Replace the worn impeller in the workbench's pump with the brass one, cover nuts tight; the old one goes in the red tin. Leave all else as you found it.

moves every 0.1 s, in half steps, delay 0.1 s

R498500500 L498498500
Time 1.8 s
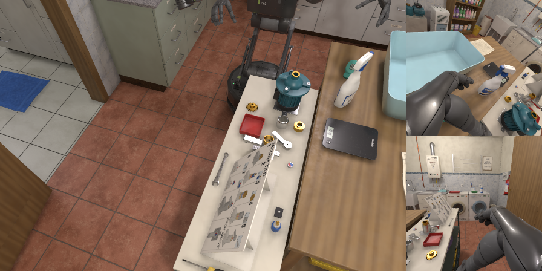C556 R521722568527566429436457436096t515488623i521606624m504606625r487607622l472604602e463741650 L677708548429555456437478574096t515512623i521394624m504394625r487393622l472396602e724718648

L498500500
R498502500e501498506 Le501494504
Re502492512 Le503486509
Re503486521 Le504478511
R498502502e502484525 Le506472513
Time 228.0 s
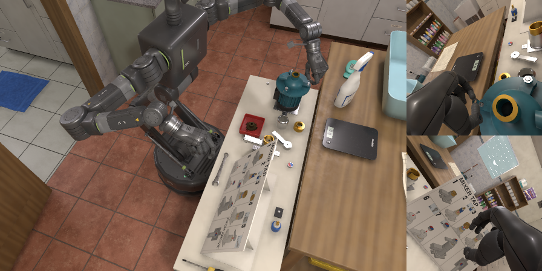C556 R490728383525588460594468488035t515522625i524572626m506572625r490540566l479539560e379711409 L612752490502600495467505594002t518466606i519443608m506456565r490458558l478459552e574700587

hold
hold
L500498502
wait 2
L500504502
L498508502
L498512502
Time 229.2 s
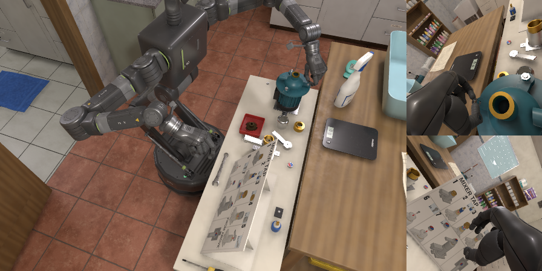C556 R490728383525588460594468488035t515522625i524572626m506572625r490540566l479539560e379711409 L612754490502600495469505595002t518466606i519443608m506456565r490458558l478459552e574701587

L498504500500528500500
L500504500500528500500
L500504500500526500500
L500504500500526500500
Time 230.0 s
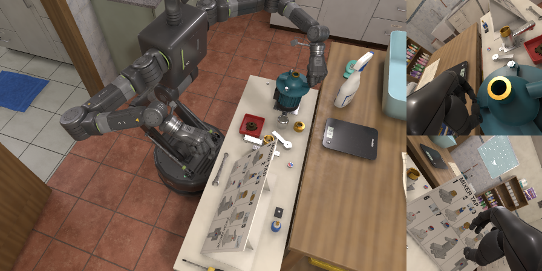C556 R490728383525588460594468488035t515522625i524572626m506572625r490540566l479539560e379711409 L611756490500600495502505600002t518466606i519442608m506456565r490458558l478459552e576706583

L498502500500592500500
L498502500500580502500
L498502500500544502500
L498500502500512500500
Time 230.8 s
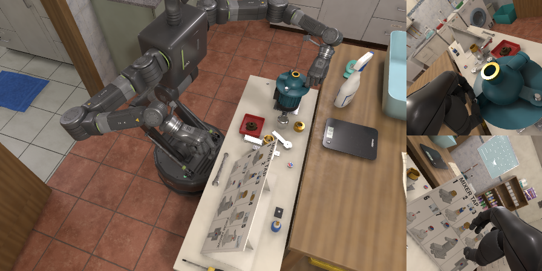C556 R490728383525588460594468488035t515522625i524572626m506572625r490540566l479539560e379711409 L611756489497600495551506586002t518466606i519443608m506456565r490458558l478459552e578710568

L500486502t500501500i500499500
L500480502t500502500i500498500
L500474502500496498500t500503500i500497500
L500460502501490496500t500506500i499493500m500501504r500500502l500502502
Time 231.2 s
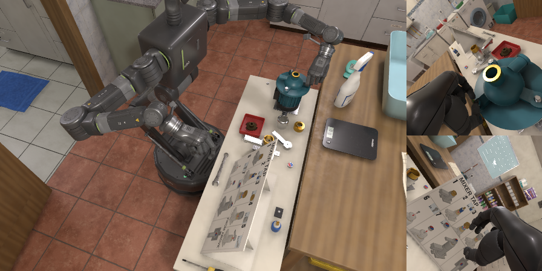C556 R490728383525588460594468488035t515522625i524572626m506572625r490540566l479539560e379711409 L611754490497600495551505586004t518468606i518441608m506456565r490458558l478459552e578709569

L492444513502480490500t500503500m500500506l501502503
L474430536502468486500t500502500m500500506r500501506l501502503
L453438569500458486500m500500505l501501503
L432462597496456487500r500501505l500500502
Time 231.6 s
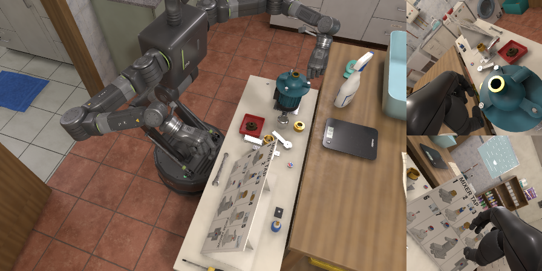C556 R490728383525588460594468488035t515522625i524572626m506572625r490540566l479539560e379711409 L609743493504600497538501593011t518472606i517435608m506456571r490459562l479461556e577705576

L419488613493458491500m500500502r500500502l500500502
L414500618493460493500r500500502l500500502
L414502618493460493500
L415502616493460493500m500500501l500500501
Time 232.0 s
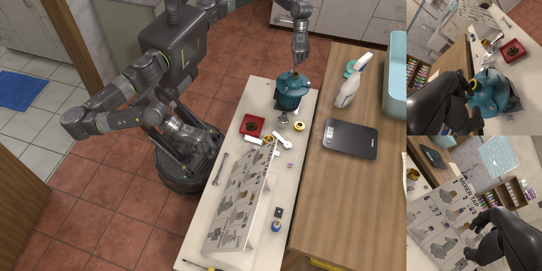C556 R490728383525588460594468488035t515522625i524572626m506572625r490540566l479539560e379711409 L594741514513599496511503599011t518472606i517435608m506457574r490460566l479461558e566703606

L417512612493458495500
L424534607492456499500
L437566589493458503500e375508585
L460600559495462507500e413506551
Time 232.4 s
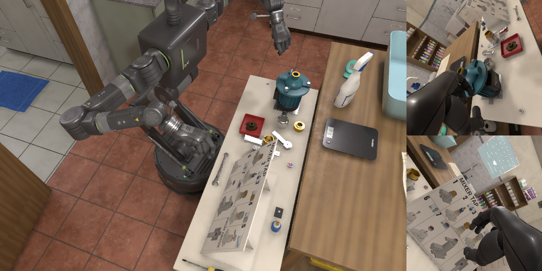C556 R490728383525588460594468488035t515522625i524572626m506572625r490540566l479539560e379711409 L579745535518598495483508598011t518472606i517435608m506457574r490460566l478461559e542705630

L481624527496466514500e464504521
L499640508497468516500e509500497
L504638501497472516500e533502485
L504634499498474514500e546506475
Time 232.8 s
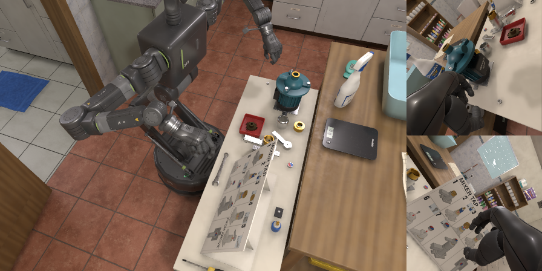C556 R490728383525588460594468488035t515522625i524572626m506572625r490540566l479539560e379711409 L575768540511599495461509591011t518472606i517434608m506457574r490460566l478461559e532705636

L502618500500476512500e547510471
L500594500500482510500
L502564500501488506500
L502532498499494504500
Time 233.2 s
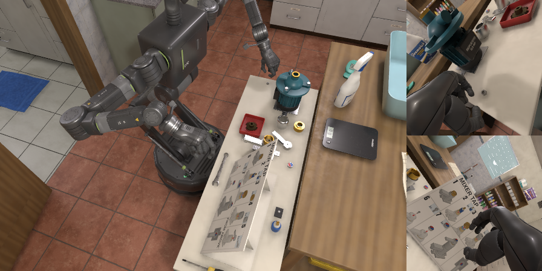C556 R490728383525588460594468488035t515522625i524572626m506572625r490540566l479539560e379711409 L574789540503600496448506585011t518472606i517434608m506457574r490460566l478461559e540707631

hold
hold
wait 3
L505500497
L507500497
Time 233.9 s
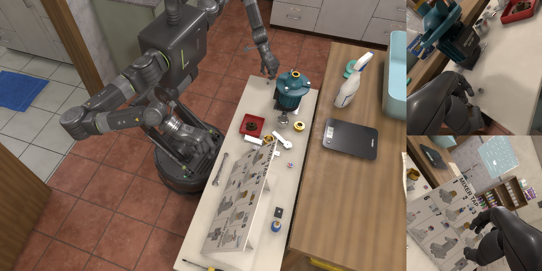C556 R490728383525588460594468488035t515522625i524572626m506572625r490540566l479539560e379711409 L575791540503600495446505584011t518472606i517434608m506457574r490460566l478461559e542708630

hold
hold
hold
L501508478500498500500
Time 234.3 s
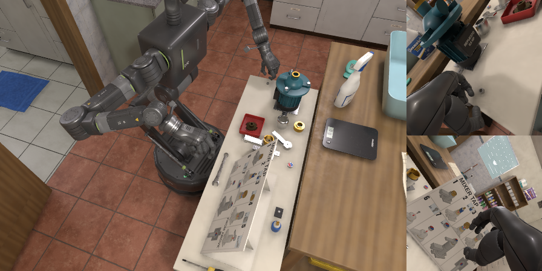C556 R490728383525588460594468488035t515522625i524572626m506572625r490540566l479539560e379711409 L575791540503600495446505584011t518472606i517434608m506457574r490460566l478461559e543708629

L502516460
L503522454500498500500
L505520466
L503520482
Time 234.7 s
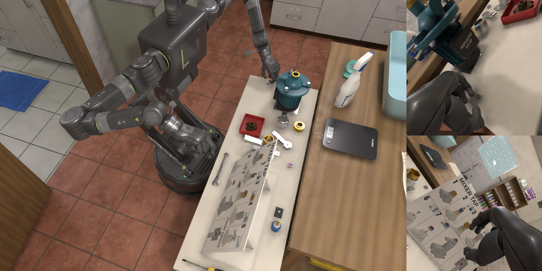C556 R490728383525588460594468488035t515522625i524572626m506572625r490540566l479539560e379711409 L575794535503600495446505584011t518472606i517434608m506457574r490460566l478461559e548710625

L501518494e514502488
L500514500e509498491
Lt500497500i501503500
Lt500495501i501505500
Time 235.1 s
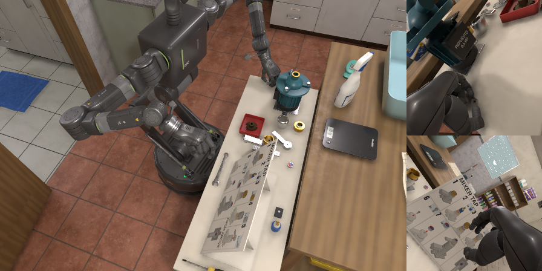C556 R490728383525588460594468488035t515522625i524572626m506572625r490540566l479539560e379711409 L576797532503600495445506583011t518472606i517434608m506457574r490460566l478461559e552711622

Li500505500
Li500505500
Li500505500
Lt500499500i501505500
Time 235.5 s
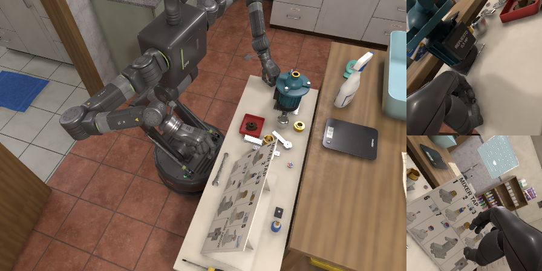C556 R490728383525588460594468488035t515522625i524572626m506572625r490540566l479539560e379710409 L576797532503600495445506583004t517467606i518440608m506457574r490460566l478461559e552711622

Lt500501500i500501499
Lt500499499i500502498m500500498r500500498l500499499
Lt500498499m500500497r500500497l501499497
L500498500t501497499i501504499m500500497
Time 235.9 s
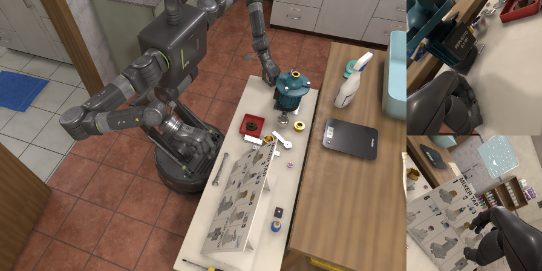C556 R490728383525588460594468488035t515522625i524572626m506572625r490540566l479539560e379711409 L576797532503600495445506584003t518467606i518442608m506457574r490460566l478461559e552711622

L502494500m500500497r500500497l501499498
L502488500t500498499m500500497r500500497l500500498
L502482500m500500497l500500498
L500478498i500504498m500500497r500500497l500500498
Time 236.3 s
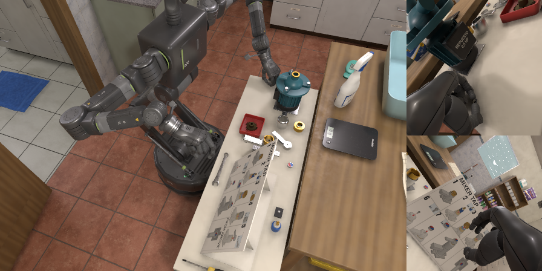C556 R490728383525588460594468488035t515522625i524572626m506572625r490540566l479539560e379711409 L576796532503600495445505584002t518466606i519442608m506457570r490460562l479460555e551710622

L500478498
L500484500m500500497r500499498l500499498
hold
hold
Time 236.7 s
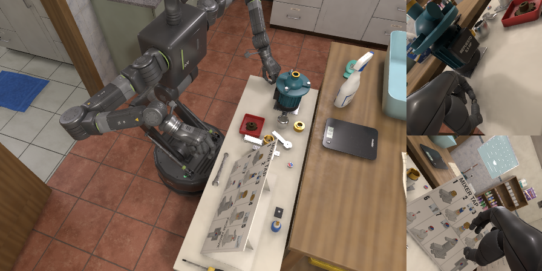C556 R490728383525588460594468488035t515522625i524572626m506572625r490540566l479539560e379711409 L576793532503600495445506583002t518466606i518442608m507457566r490459559l479460553e550710624

L502500498m500499499r499499499
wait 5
L500470500500492498500
L500436500501484496500
L500396498499476494500
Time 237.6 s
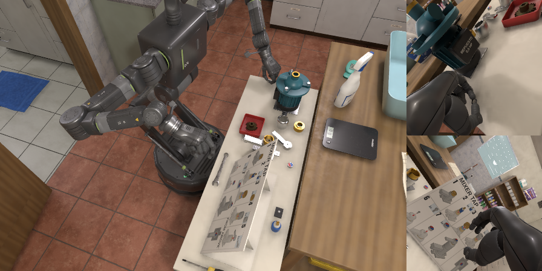C556 R490728383525588460594468488035t515522625i524572626m506572625r490540566l479539560e379711409 L576791532503600496444505583002t518466606i518442608m507456564r490458558l478459552e549709624

L500378498499474496500
L504366499499476506500
L506366499501476516500
L514370488503458517500
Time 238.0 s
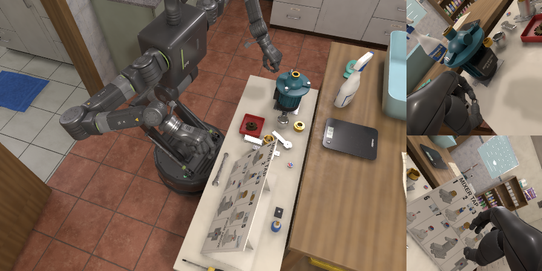C556 R490728383525588460594468488035t515522625i524572626m506572625r490540566l479539560e379711409 L576770532506600495432507573002t518466606i518442608m507456564r490458558l478459552e544707628

L524386475506434511500
L537422461501412496500e602470407
L548458451494400485500
L555484444492392485500
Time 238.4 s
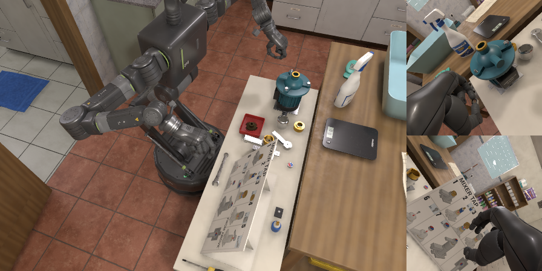C556 R490728383525588460594468488035t515522625i524572626m506572625r490540566l479539560e379711409 L579749529500600498410501543002t518466606i518442608m507456564r490458558l478459552e554703620

L560492441495390495500
L560500441497396504500e578478340
L555506444499404508500e552462350
L541522458503428505500e531460383
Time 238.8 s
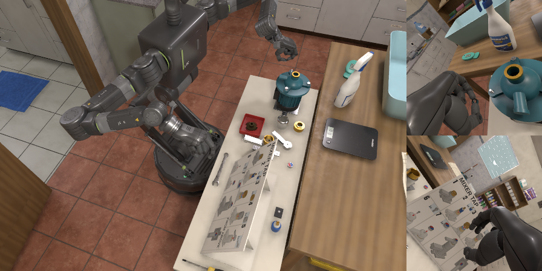C556 R490728383525588460594468488035t515522625i524572626m506572625r490540566l479539560e379711409 L589746519506600497403506477002t518466606i518442608m507456564r490458558l478459552e572699593

L526534476508456501500e515472415
L511534492508480499500e508488453
L504518499
hold
